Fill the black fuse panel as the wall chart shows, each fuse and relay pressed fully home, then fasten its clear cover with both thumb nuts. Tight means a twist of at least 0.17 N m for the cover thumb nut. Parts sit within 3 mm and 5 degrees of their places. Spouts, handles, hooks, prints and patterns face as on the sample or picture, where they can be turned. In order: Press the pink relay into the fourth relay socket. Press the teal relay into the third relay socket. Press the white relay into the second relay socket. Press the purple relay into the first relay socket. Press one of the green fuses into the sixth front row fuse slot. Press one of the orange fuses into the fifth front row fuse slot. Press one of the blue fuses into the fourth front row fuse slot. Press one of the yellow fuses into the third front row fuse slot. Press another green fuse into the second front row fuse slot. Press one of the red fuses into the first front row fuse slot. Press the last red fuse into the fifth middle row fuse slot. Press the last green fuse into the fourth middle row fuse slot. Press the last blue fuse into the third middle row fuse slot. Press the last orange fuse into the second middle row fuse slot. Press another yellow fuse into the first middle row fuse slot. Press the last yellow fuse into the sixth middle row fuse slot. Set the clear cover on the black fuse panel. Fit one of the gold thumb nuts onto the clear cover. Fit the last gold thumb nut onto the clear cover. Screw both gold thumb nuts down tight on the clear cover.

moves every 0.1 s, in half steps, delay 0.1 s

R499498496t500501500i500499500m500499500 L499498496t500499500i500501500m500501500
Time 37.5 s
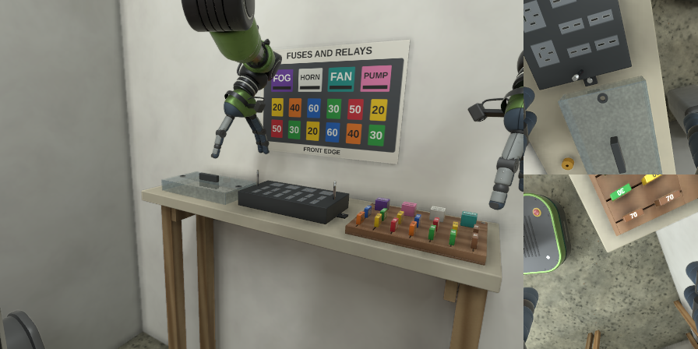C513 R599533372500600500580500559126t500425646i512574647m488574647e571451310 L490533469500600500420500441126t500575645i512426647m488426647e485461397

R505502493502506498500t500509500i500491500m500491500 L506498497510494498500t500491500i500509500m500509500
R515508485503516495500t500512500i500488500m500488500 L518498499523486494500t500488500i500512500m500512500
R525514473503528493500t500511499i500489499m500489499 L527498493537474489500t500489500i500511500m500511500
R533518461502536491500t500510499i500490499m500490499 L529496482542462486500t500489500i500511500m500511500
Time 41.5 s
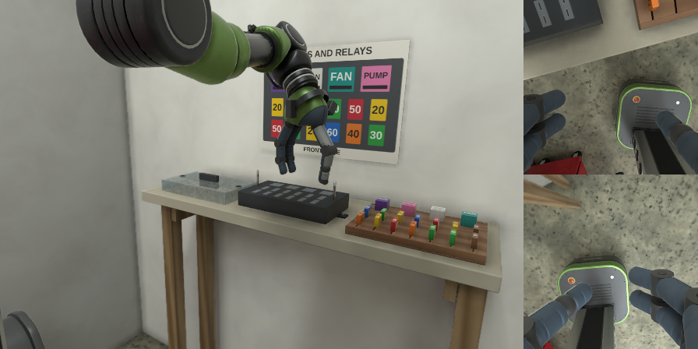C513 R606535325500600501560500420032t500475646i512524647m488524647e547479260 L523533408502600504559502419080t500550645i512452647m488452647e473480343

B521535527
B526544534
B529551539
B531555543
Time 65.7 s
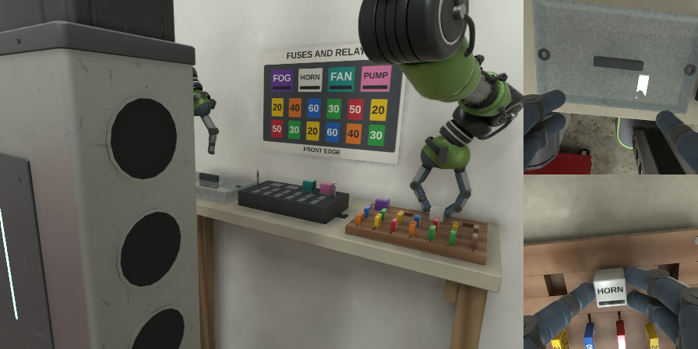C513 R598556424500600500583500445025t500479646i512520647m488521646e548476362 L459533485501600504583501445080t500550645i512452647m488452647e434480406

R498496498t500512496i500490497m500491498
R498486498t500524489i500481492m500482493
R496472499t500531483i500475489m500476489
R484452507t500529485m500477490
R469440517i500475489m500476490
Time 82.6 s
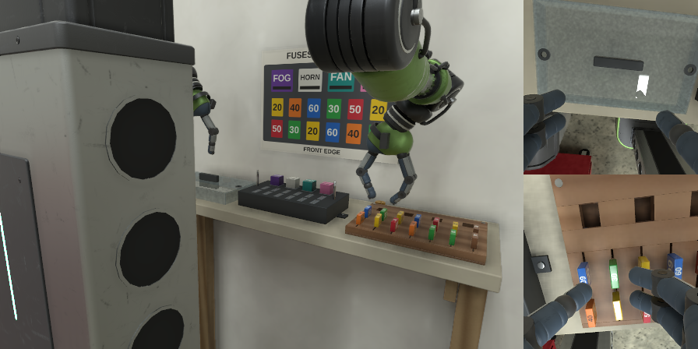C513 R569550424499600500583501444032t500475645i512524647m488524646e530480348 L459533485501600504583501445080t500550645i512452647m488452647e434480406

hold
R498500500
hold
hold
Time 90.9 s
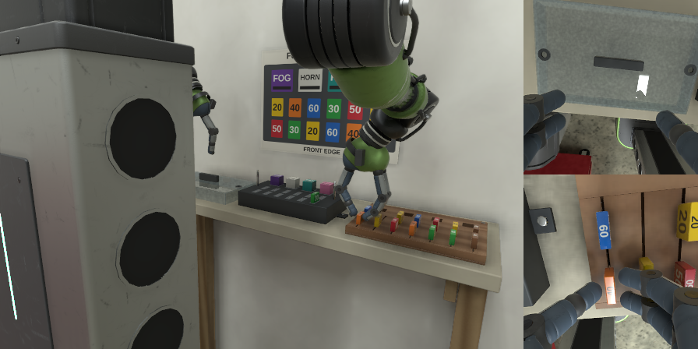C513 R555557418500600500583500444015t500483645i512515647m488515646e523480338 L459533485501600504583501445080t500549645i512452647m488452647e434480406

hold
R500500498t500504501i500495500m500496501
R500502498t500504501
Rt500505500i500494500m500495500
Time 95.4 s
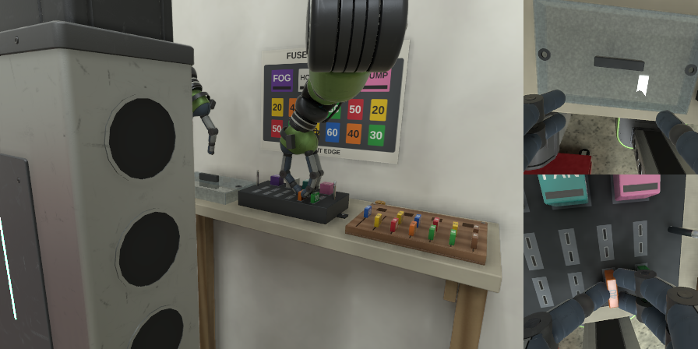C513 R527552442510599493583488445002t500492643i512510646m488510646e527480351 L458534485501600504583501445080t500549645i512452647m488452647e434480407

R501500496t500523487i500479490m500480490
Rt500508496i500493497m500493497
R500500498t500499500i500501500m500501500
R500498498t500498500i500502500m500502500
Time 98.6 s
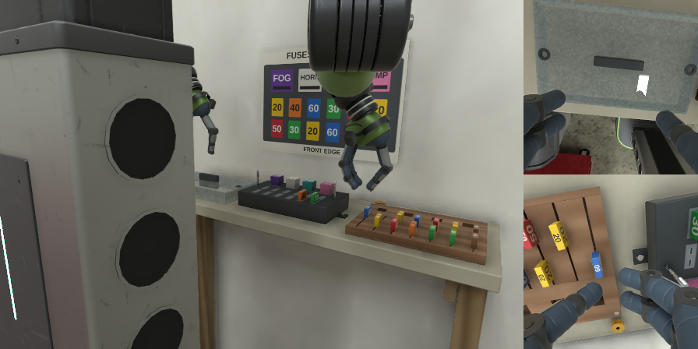C513 R560545430503599510419497559014t500484645i512515647m488515646e528480350 L459533485501600504583501445080t500549645i512452647m488452647e434480406

R509532494
R503516494498500502500
hold
hold
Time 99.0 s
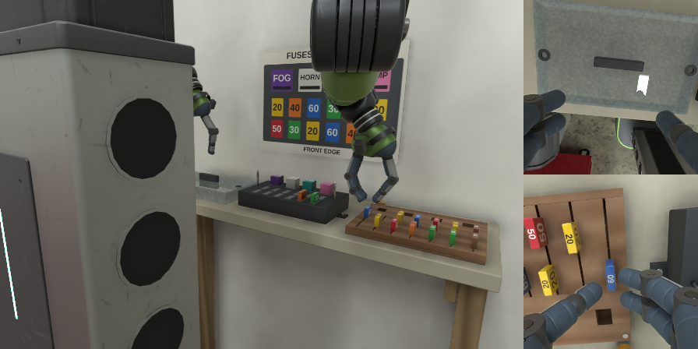C513 R562551428500600500417500555014t500484645i512515647m488515646e529479355 L459534485501600504583501445080t500550645i512452647m488452647e434480406

hold
hold
hold
R500510498
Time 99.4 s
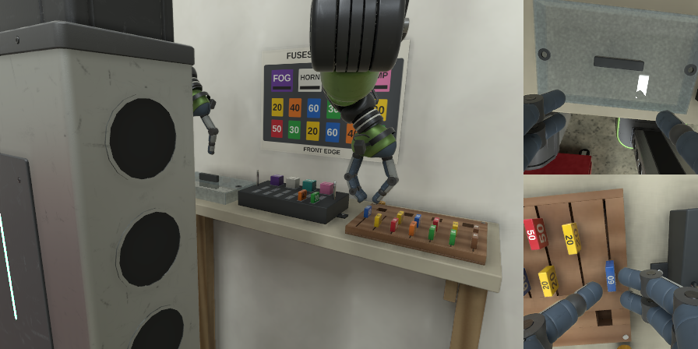C513 R562551428500600500417500555014t500484645i512515647m488515646e529479355 L459534485501600504583501445080t500549645i512452647m488452647e434480406

R500522498
R498528498
R498528498
R498518498
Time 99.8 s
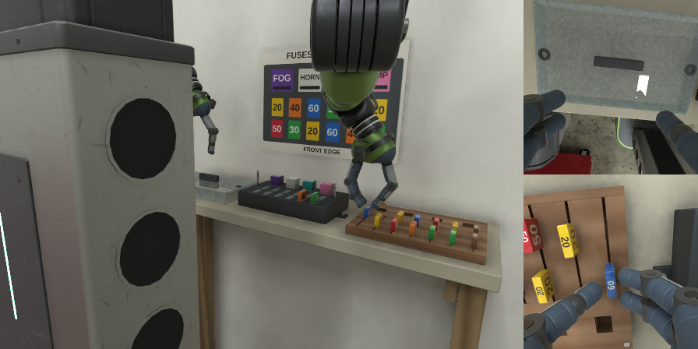C513 R562555429500600500417500555014t500484645i512515647m488515646e529479356 L459533485501600504583501445080t500550645i512452647m488452647e434480406

R500510498
hold
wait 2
Rt500505500i500495500m500495500
R499500496
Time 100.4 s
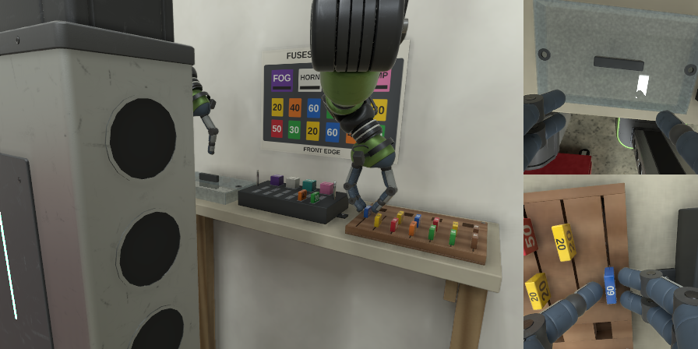C513 R562557429500600500417500555014t500484645i512515647m488515646e529479356 L459534485501600504583501445080t500549645i512452647m488452647e434480406

Rt500505500i500495500m500495500
Rt500505500i500495500m500495500
R498486498t500506497i500495498m500496498
R498472498502500498500t500518490i500486493m500486493
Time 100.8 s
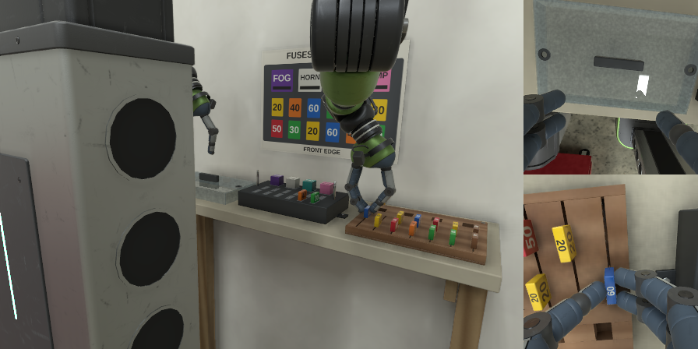C513 R562557428500600500417500555006t500488646i512511647m488511647e529479356 L459534485501600504583501445080t500550645i512452647m488452647e434480406

R492452501509502495500t500528482i500477487m500477488
R483442503519508493500t500530480i500475486m500475486
R473444505534524492500t500529481i500474486
R466454506546542494500t500528482
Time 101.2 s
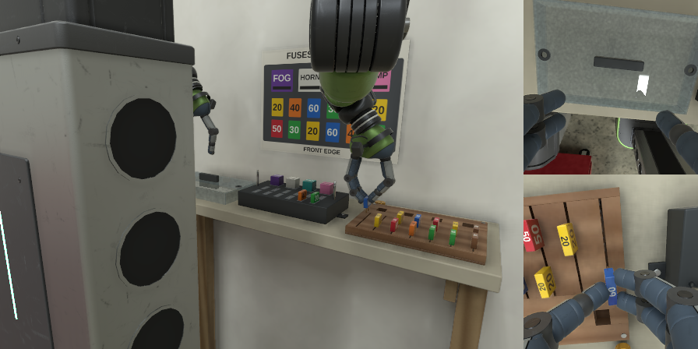C513 R561550429502600505417499556002t500491644i512510646m488510646e528480352 L459534485501600504583501445080t500549645i512452647m488452647e434480406

R464464506550564503500
R462470510547580512500m500474486
R461476512538588525500
R463480514531592532500
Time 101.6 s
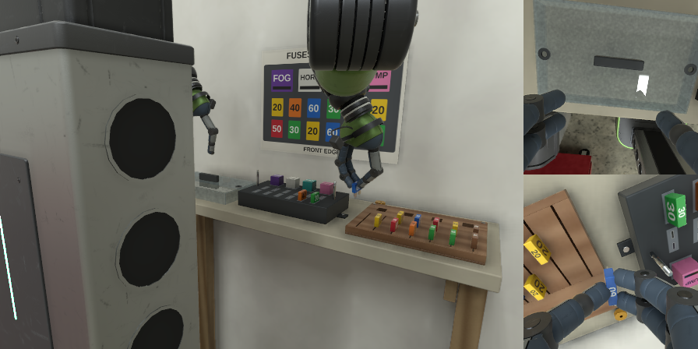C513 R555543431509595530440481577002t500491644i512510646m488510646e526480343 L458533485501600504583501445080t500550645i512452647m488452647e434480406

R465484514524594539500
R465486512517594542500
R463486512515594543500
R463488512513594543500
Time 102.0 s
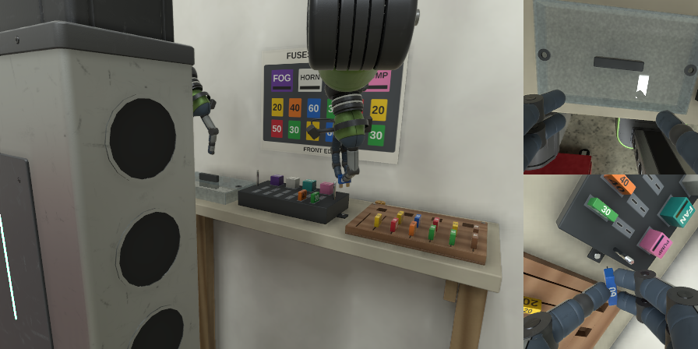C513 R549540434509591540494460592002t500491644i512510646m488510646e526480343 L459534485501600504583501445080t500550645i512452647m488452647e434480406

R463490512511594543500
R465492512507596542500
R465494514503596541500
R463494514499596540500t500527483
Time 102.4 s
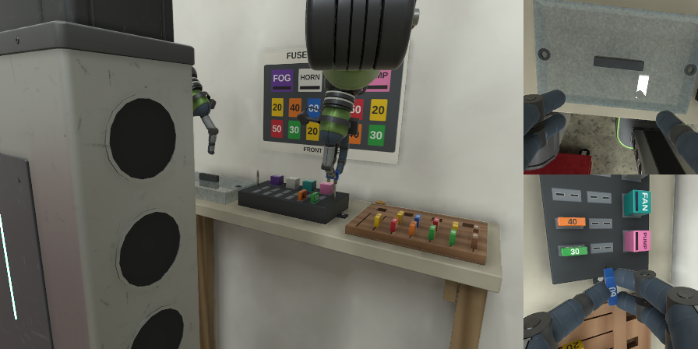C513 R543539436510591541546459579002t500491644i512510646m488510646e526480343 L459533485501600504583501445080t500550645i512452647m488452647e434480406

R463496514491596537500
R463496514484596534500
R463498516475596528500
R462500518469596525500
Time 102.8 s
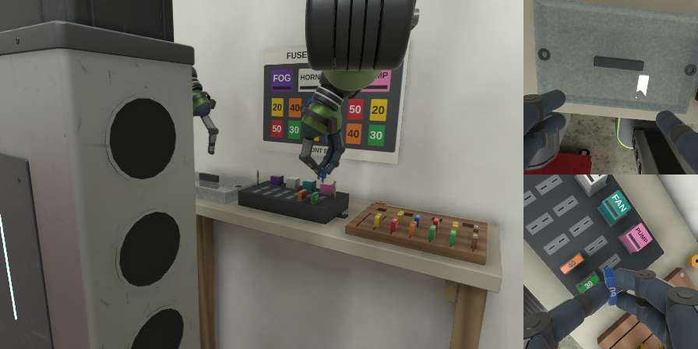C513 R536538439511594531592479533002t500491644i512510646m488510646e526480343 L459533485501600504583501445080t500550645i512452647m488452647e434480406

R460502519466596518500
R460506519467594513500
R458508517474588508500
R458514517483578505500
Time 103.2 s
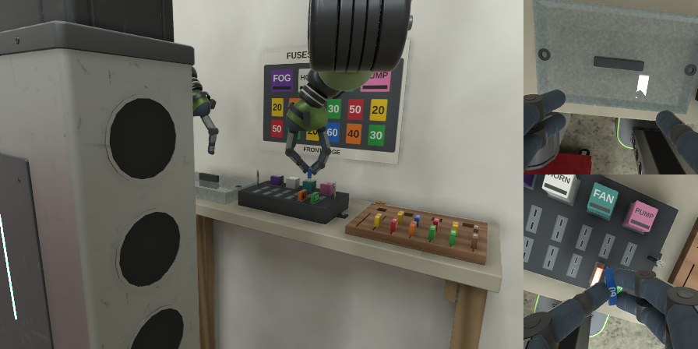C513 R530538442510599506598491480002t500491644i512510646m488510646e528480350 L459534485501600504583501445080t500550645i512452647m488452647e434480406

R457526515491556503500
R457538515496534501500
R470542511500516500500
R483538505
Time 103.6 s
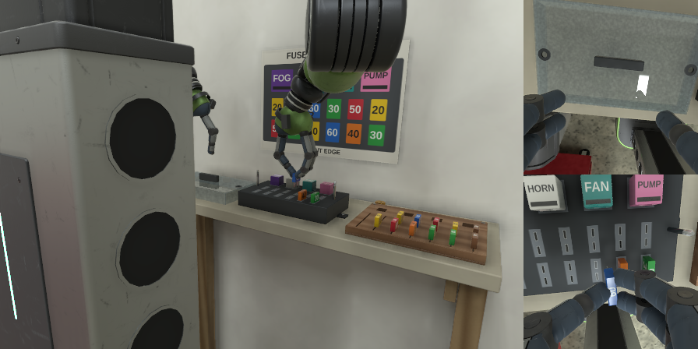C513 R522543445509599494584490447002t500491644i512510646m488510646e527480353 L458533485501600504583501445080t500550645i512452647m488452647e434480406

R494526499
hold
Rt500526484i500473485m500474485
R501500496500500500500
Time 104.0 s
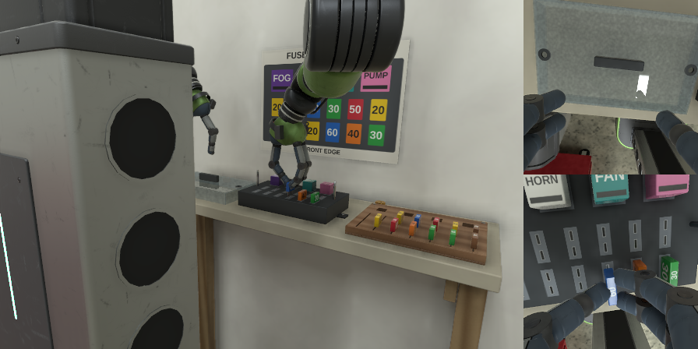C513 R520548446508599494582490444002t500491644i512510646m488510646e527480354 L459534485501600504583501445080t500549645i512452647m488452647e434480406

hold
hold
R500500498498502498500
hold
R498504498498502498500
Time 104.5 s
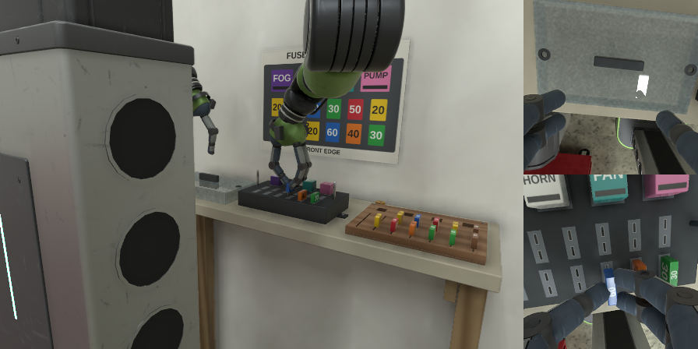C513 R520548446509599494582489444002t500491644i512510646m488510646e527480354 L458534485501600504583501445080t500550645i512452647m488452647e434480406

R498506498
R500512498
R500514498
R501512496
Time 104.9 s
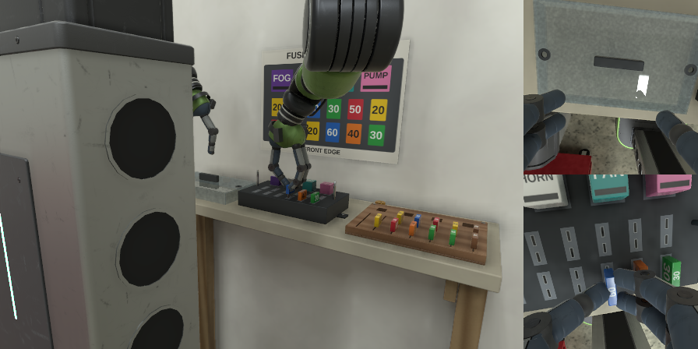C513 R520549446510599493582488443002t500491644i512510646m488510646e527480354 L458533485501600504583501445080t500550645i512452647m488452647e434480406

R501510496
hold
hold
hold
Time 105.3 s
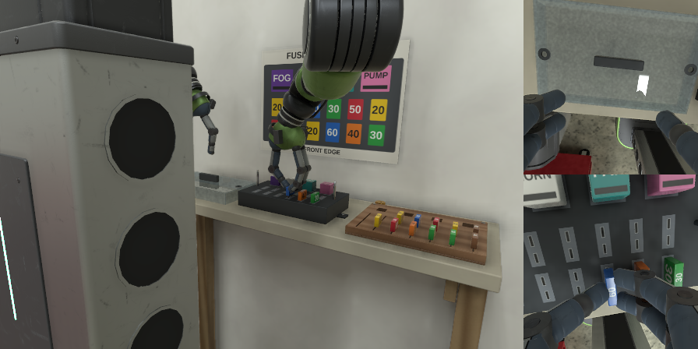C513 R520550446510599493582488444002t500491644i512510646m488510646e527480355 L458534485501600504583501445080t500549645i512452647m488452647e434480406

hold
R501512496
R501522496
R501528496
R501530496t500525485
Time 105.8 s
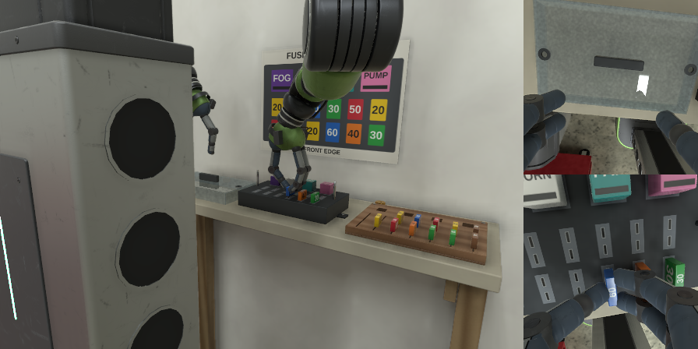C513 R520551446510599493582488443002t500491643i512510646m488510646e527479355 L458533485501600504583501445080t500550645i512452647m488452647e434480406

R501528496t500528483i500475487m500475488
hold
R501512496
R503504496
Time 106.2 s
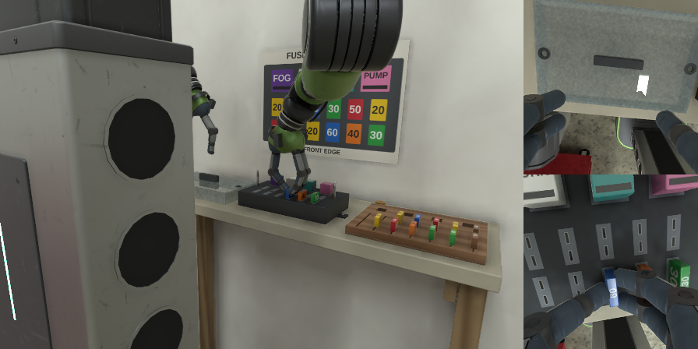C513 R520552446510599494582488443002t500492643i512510646m488511646e527479355 L458533484501600504583501445080t500550645i512452647m488452647e434480407

R503502496
hold
hold
hold
